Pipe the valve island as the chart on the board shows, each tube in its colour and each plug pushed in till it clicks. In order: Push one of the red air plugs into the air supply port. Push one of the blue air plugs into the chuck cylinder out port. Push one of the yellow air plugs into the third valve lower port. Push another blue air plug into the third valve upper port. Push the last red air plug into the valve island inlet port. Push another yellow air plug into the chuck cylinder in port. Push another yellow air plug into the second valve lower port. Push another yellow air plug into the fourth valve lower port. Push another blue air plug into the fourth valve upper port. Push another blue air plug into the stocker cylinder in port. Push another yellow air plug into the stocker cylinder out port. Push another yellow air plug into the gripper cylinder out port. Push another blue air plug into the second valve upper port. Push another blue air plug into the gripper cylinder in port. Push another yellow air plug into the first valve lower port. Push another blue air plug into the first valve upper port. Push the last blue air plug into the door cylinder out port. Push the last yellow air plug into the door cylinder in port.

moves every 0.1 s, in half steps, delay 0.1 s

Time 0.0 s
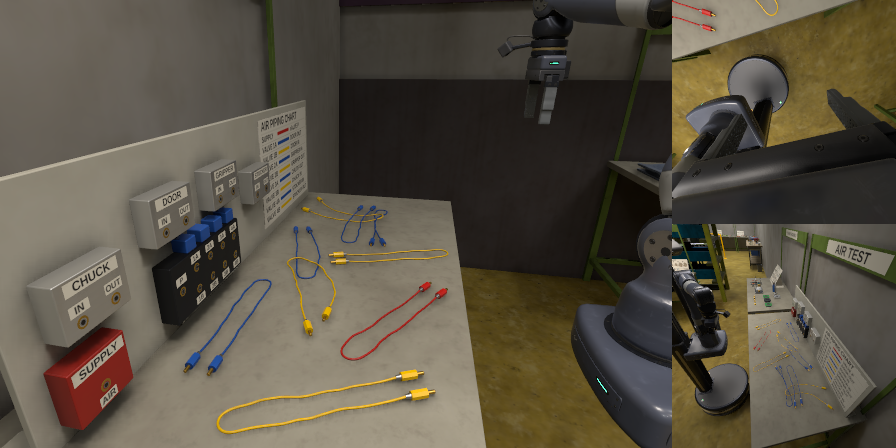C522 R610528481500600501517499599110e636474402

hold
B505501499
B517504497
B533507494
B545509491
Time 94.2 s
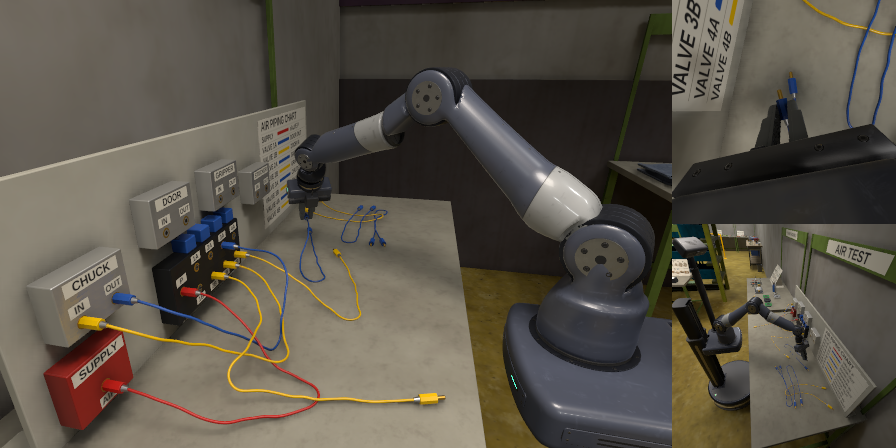C522 R478594507480586547592499540013e550505435

R496460398498458499500
R490458398500456500500
R485458400500458500500
R481458399498456499500
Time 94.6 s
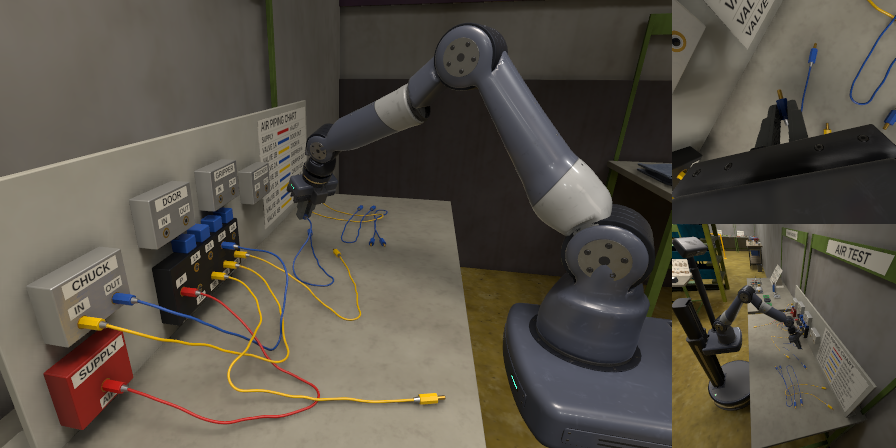C522 R476587488468586540577499563013e557494424

R478458400498456499500
R476458400500456500500
R473460398500456500500
R469464403498456499500
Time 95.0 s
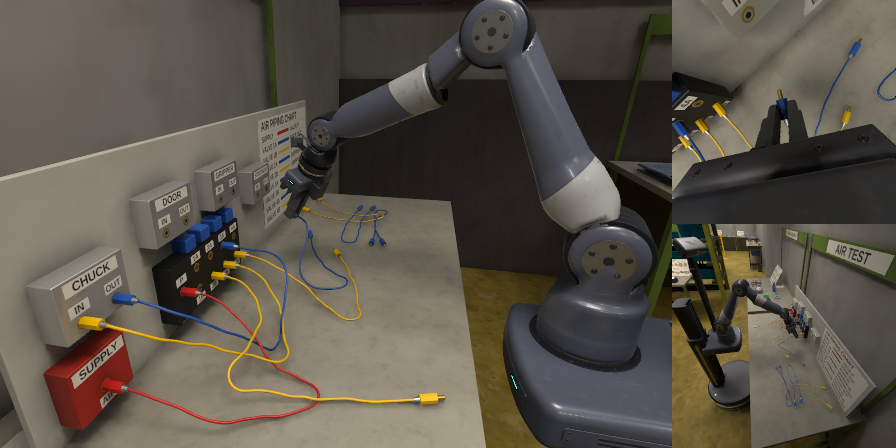C522 R471578466458586528553498585013e562487415

R456472410497458501500
R445484417497460501500
R445518444498472499500
R451548469500482500500
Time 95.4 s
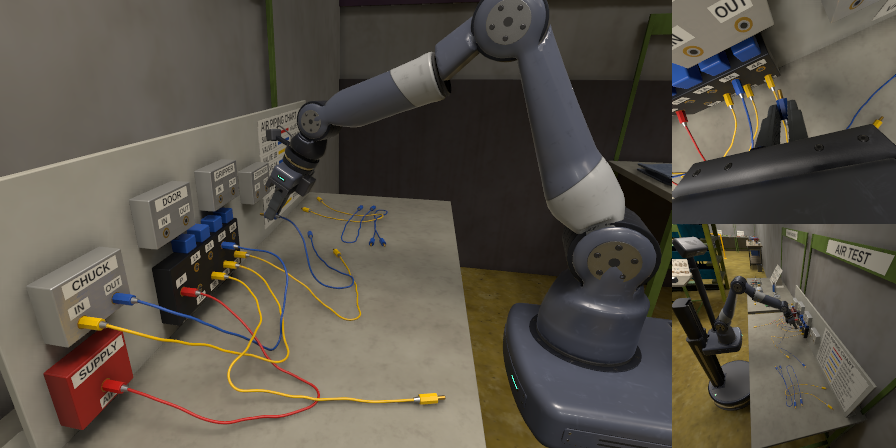C522 R460575446452587513524499597013e559488412

R468556489
R484546497
R496524501
hold
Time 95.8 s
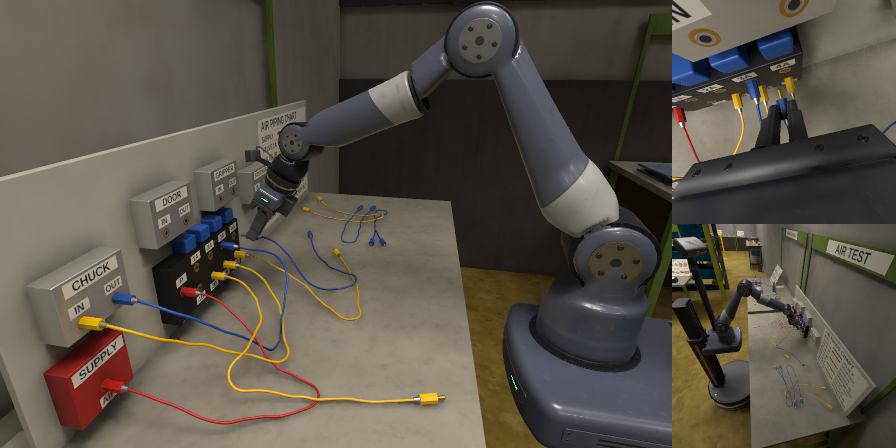C522 R455584445451587511520499598013e553493413

R504500501
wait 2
R502498501
hold
R503498503
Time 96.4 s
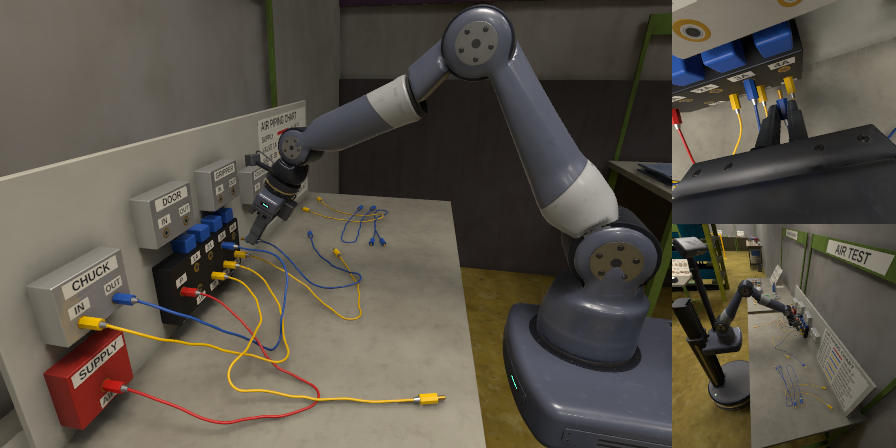C522 R455585445451587511520499598013e552493413

hold
R502498501
hold
hold
R495500509
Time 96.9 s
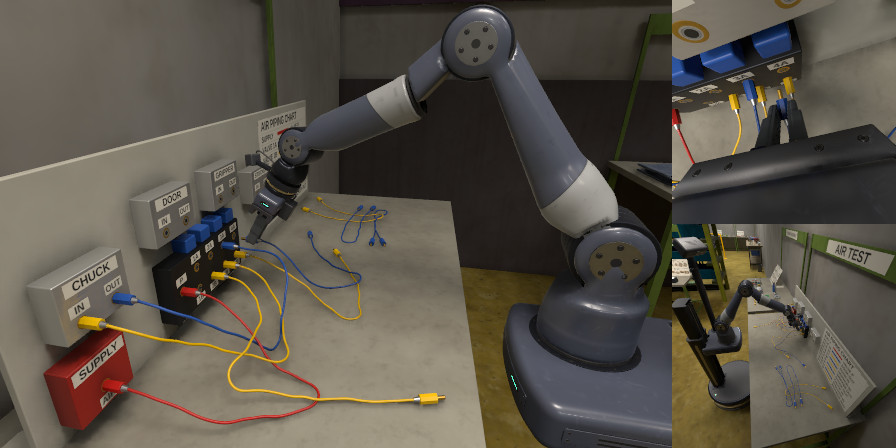C522 R455585445451587511520499598013e552493414

R490500518
R487500519
R487498513
R487498506
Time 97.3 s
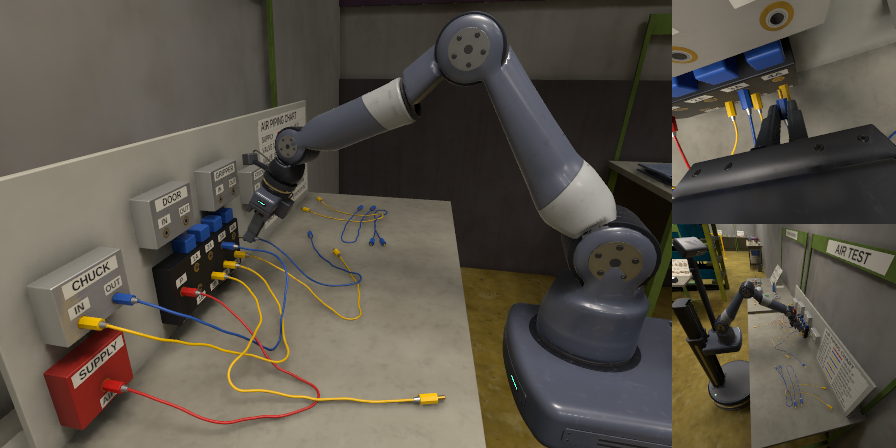C522 R452585449451587511520499598013e550496415

R488498504
R486498504
R487498502
hold
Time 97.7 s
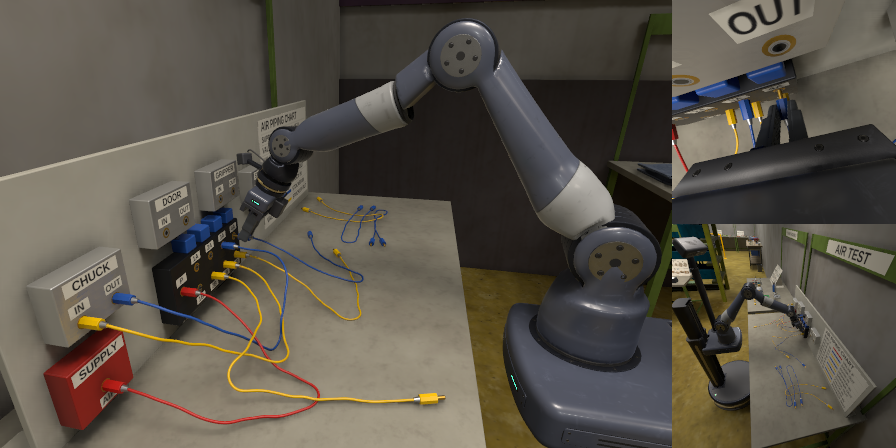C522 R449585450451587511521499598013e548497416

R498498499
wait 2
R493498502
R487498502
R482498503
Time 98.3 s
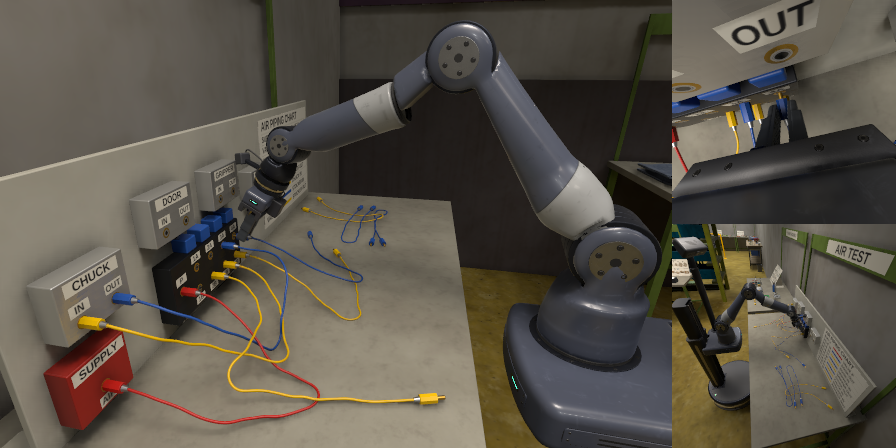C522 R448585450452587511520499598013e547498416

R482498503
R484498503
R491498501
R500498500
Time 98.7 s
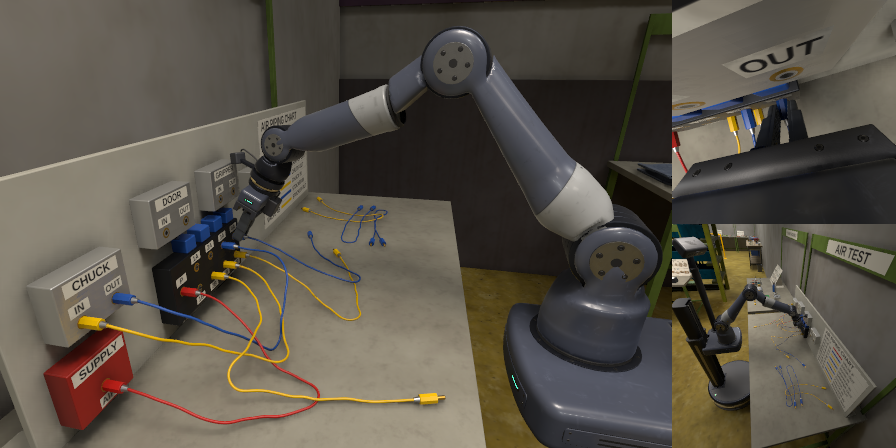C522 R446585450452587511520499598013e546499417

R507498498
R509498497
hold
hold
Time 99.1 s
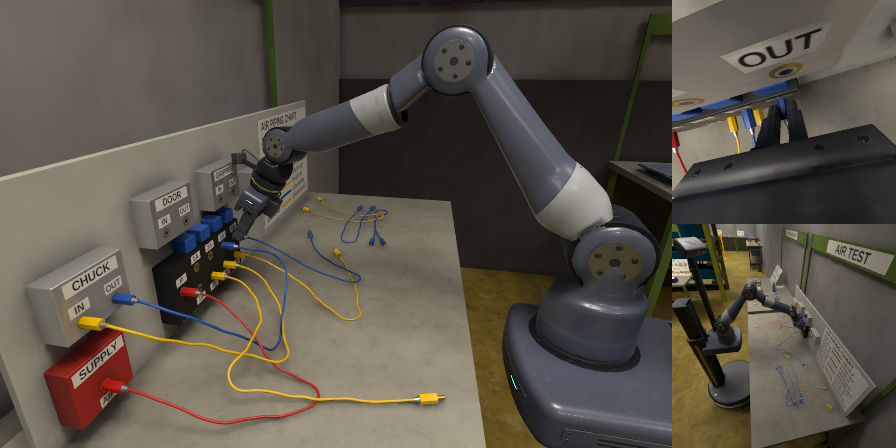C522 R446585450451586511521499598013e547498416

R503498499
R496498499
R496498501
R496498501499498502515
R500498500499498502513
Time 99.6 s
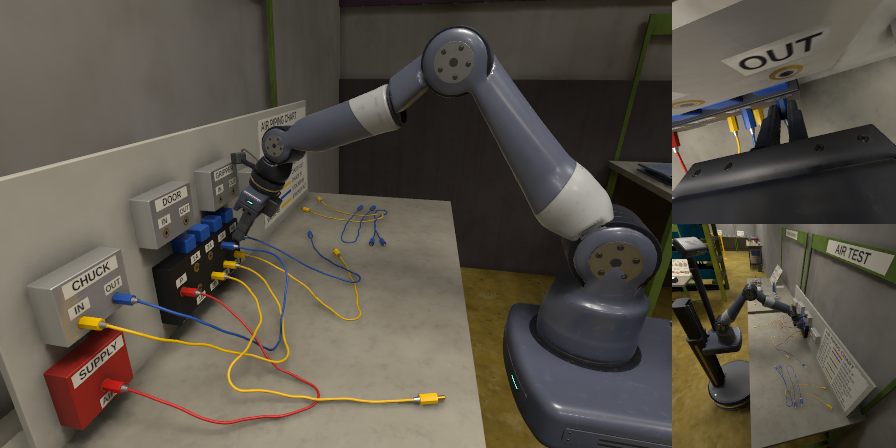C522 R447585450452587511520499598013e546499417

R504500499
R507498498
R506494500500502500504
R514478502500504500500
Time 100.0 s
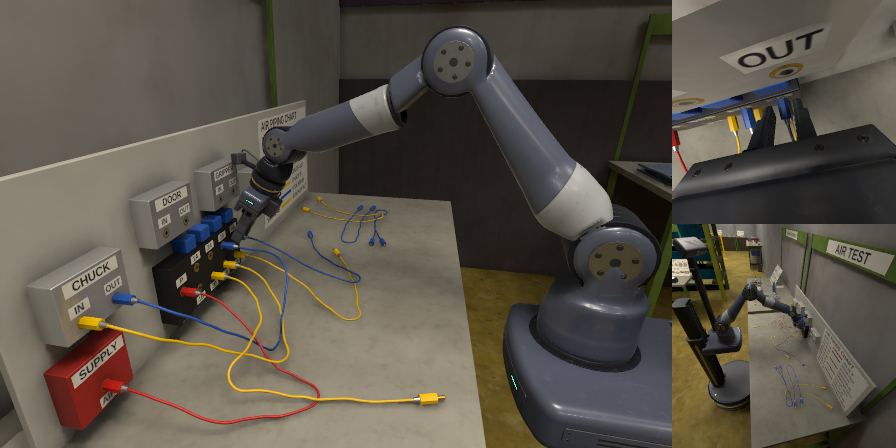C522 R447585450451587511520499598029e547499416

R523464512500508500500
R536474544500522500500
R546498578500538500500
R550516599500548500500
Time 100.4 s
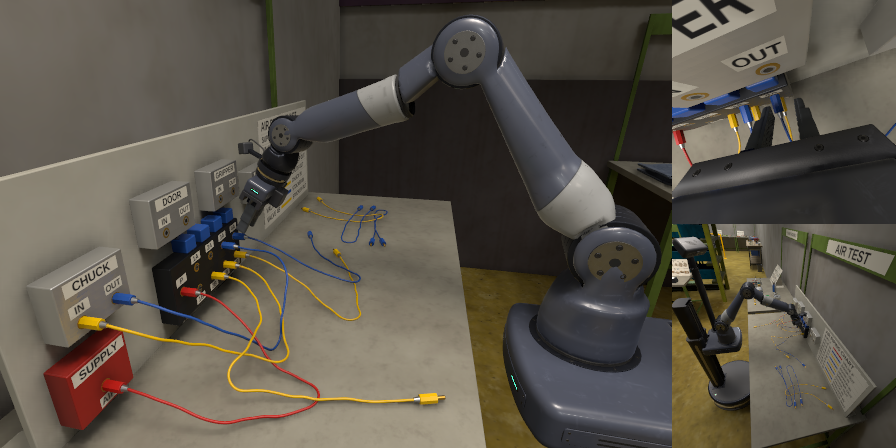C522 R452580456453587516532499595030e551496418

R548524604500550500500
R546530604500552500500
R548530604502552501500
R548528604503552499500
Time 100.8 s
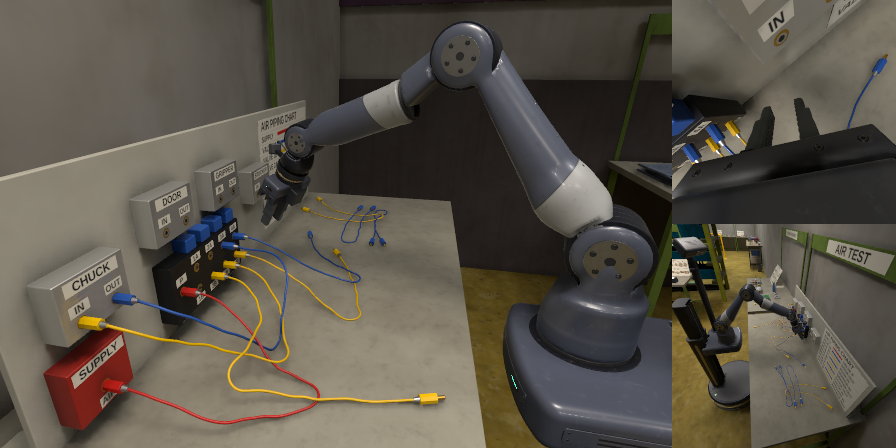C522 R462586479462587532565500576030e551499425

R548528604501552498500
R546530604500552500500
R546530602502550501500
R544534597503548499500
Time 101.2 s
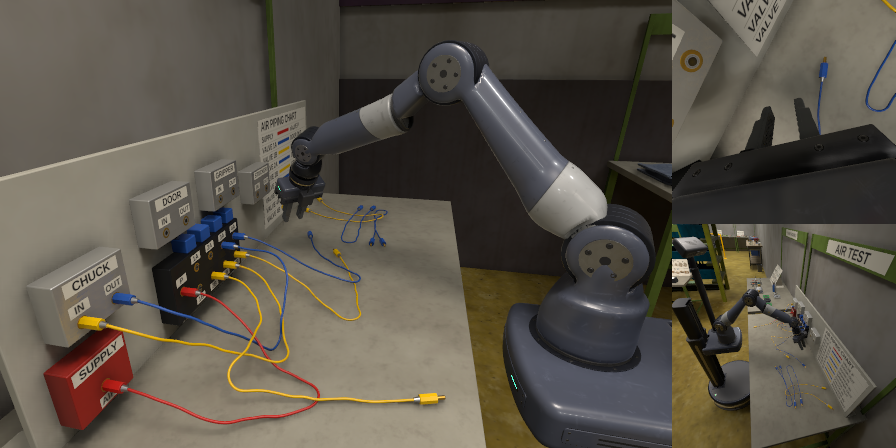C522 R472592501477587544589500546030e548507434

R539536585501542498500
R527538557500528500500
R516536528502516501500
R507522511
